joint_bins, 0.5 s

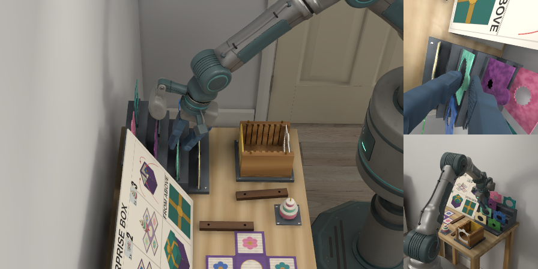R joints -21 41 85 -10 36 115, 695 235 937, 33 2 -94, 94 6 33, 18. Torso joints 158. Camera 576 1346 2122, 3 -69 -72, -100 -7 2

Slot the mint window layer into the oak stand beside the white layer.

128 129 128 129 127 126 0 128
